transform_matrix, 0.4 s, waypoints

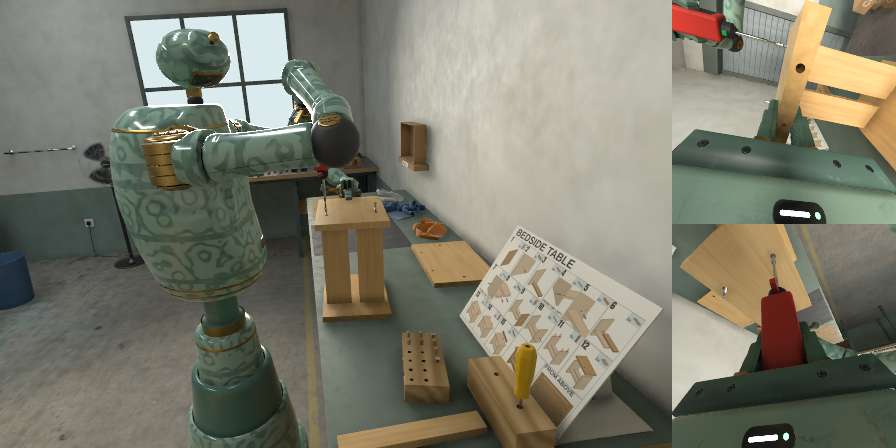R 331 35 1303, 19 46 -87, -93 37 -1, 42. L 412 179 1110, -9 -100 0, 0 0 -100, 18. Base. Camera 284 -994 1443, 7 94 -32, 99 -9 -7
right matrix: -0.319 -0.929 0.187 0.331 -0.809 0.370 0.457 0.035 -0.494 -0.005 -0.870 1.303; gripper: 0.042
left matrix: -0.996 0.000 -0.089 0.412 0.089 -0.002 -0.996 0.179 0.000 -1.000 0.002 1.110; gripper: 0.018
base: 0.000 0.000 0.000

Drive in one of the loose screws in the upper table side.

right matrix: -0.332 -0.924 0.191 0.332 -0.802 0.383 0.458 0.035 -0.496 -0.001 -0.868 1.297; gripper: 0.001
left matrix: -0.995 -0.013 -0.095 0.412 0.095 -0.006 -0.995 0.179 0.012 -1.000 0.007 1.109; gripper: 0.000
